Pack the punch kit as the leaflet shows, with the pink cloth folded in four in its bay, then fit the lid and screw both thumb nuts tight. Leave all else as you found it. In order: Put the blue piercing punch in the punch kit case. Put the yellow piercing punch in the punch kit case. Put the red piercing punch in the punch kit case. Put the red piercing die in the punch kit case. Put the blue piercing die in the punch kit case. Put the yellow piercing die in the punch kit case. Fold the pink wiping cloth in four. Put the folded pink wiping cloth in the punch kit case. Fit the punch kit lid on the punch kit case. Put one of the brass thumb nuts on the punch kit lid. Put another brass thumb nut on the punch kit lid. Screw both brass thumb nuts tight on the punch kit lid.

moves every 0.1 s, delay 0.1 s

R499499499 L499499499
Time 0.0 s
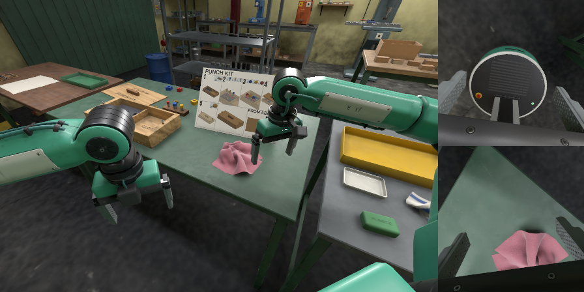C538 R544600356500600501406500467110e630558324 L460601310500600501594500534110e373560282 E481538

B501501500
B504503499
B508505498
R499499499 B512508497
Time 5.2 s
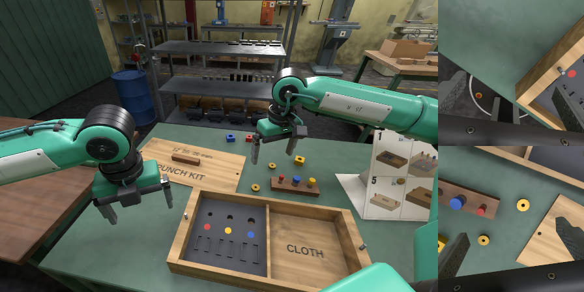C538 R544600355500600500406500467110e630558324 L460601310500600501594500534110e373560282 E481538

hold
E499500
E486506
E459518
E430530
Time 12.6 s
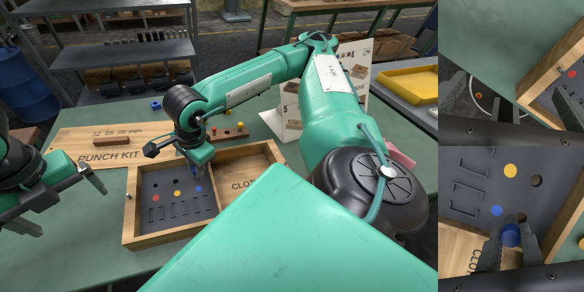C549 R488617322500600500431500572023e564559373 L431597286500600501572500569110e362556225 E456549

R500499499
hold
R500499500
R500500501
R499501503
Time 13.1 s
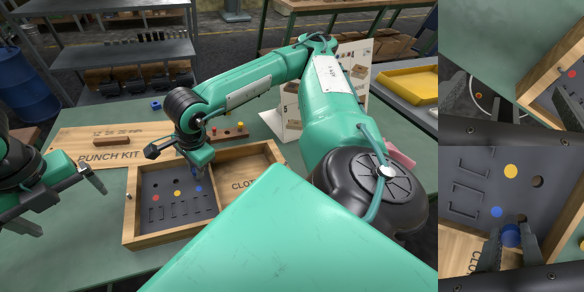C549 R488617322500600500430500572023e565559373 L431597286500600501572500569110e362556225 E456549

R499501504
R499502503
R499502503
R499502504
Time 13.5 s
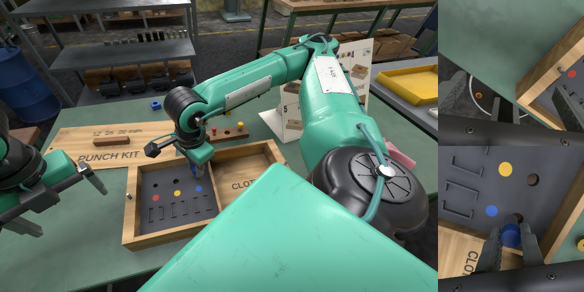C549 R487619324500600500430500572023e566560373 L431597286500600501572500569110e362556225 E456549

R499502504
R499502502
R499503501
R500503500
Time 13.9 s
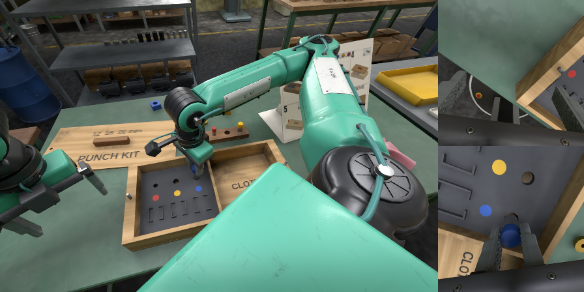C549 R487620326500600500430500572023e566561373 L431597286500600501572500569110e362556225 E456549

R500503499
R500504499
R500505499
R500504499
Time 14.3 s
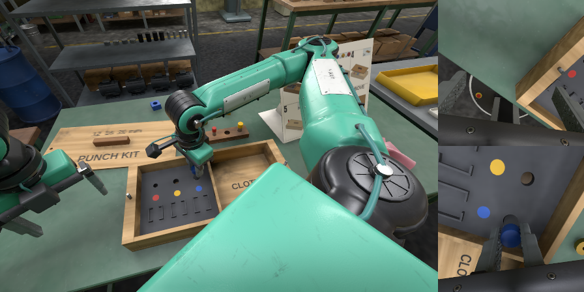C549 R487622326500600500430500572023e566562373 L431597286500600501572500569110e362556225 E456549

R500504499
R500504499e497499500
R500504499
R500503499
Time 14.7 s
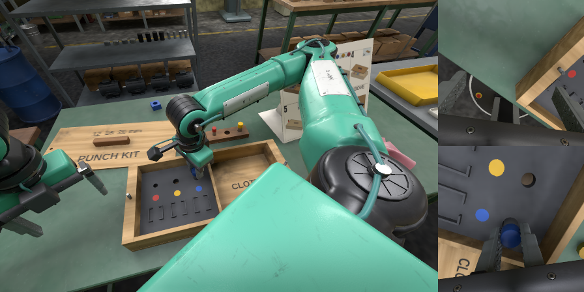C549 R487625326500600500430500572023e566562373 L431597286500600501572500569110e362556225 E456549

R500503499
hold
R500499499
hold
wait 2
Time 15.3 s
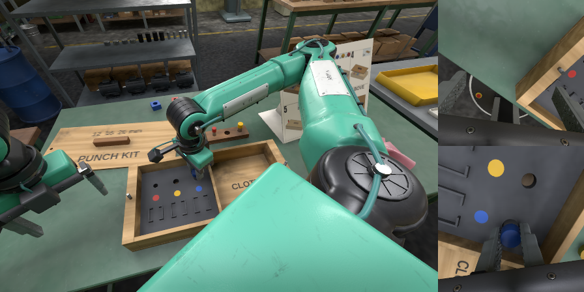C549 R486626326500600500430500572023e566563373 L431597286500600501572500569110e362557225 E456549

hold
hold
R500499499500500500510
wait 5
R500493499 L492499497500498500500
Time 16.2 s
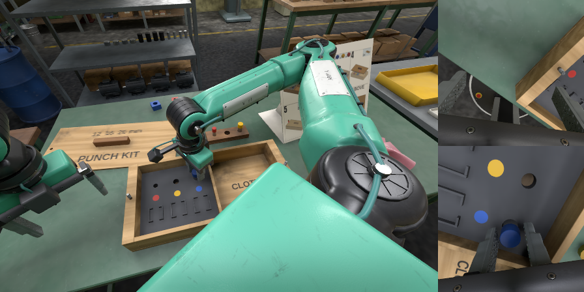C549 R486626326500600500430500572033e566563373 L431597286500600501572500569110e362556225 E456549

R501485500500500500503 L482498495500495500500
R505478505500498500500 L467497492500491500500
R511475513500495500503 L454497490500488500500
R520480528500492500500 L445496489500486500500
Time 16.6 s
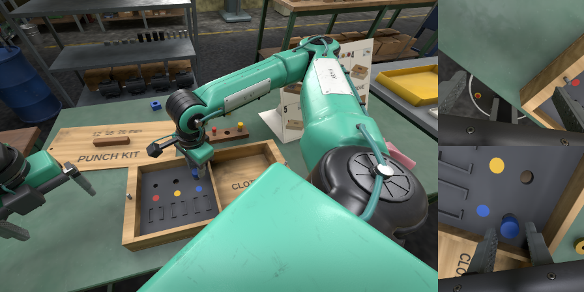C549 R487620327500600500430500571036e568560372 L423597285500600500567500574110e360557218 E456549

R529489541501489499500 L442496488500485500500
R535495549501486500500 L445496489500485501500
R538497551500485500504 L450496490500486501500
R539498553500485500500 L462497492500489500500
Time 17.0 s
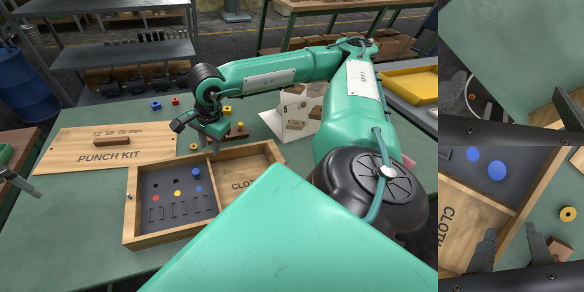C549 R501614347500600500417500556041e595560362 L395595280500600500547500588110e356558196 E456549

R538498553501485500500 L476498495500493500500
R537499551501485499500 L489498497
R534499548500486499500 Le500497499
R526499537500490500500
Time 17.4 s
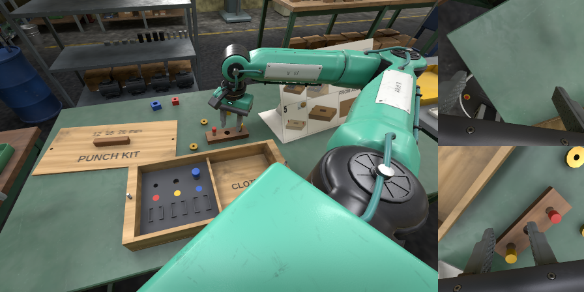C549 R517614370500600500407500536041e610561352 L386594278500600500539499592110e355558192 E456549

R518499524501493500500
R508499511
L500500499
hold
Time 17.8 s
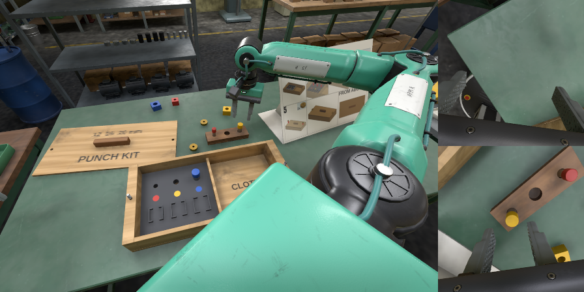C549 R524614379500600500404500528041e612562350 L386595278500600500539500592110e355558192 E456549

R500499499
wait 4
L500499498
hold
hold
hold
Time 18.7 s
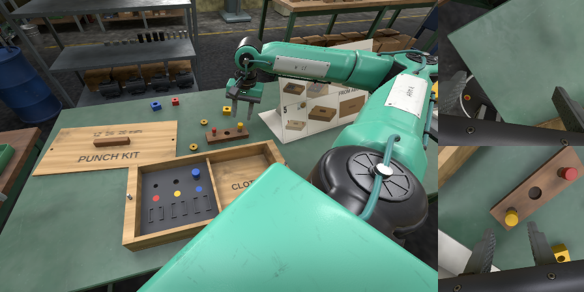C549 R524614379500600500404500528041e612562350 L386595278500600500539500592110e355558192 E456549

R500502499
R500507499
R500513499
R499518499
R500519499
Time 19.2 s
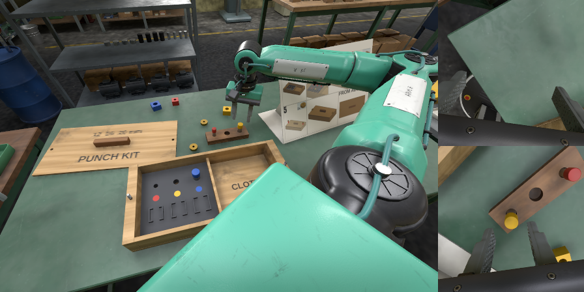C549 R524619379500600500404500528041e612562350 L386595278500600500539500592110e355558192 E456549

R500518499
R500514498
R500509498
R500504499
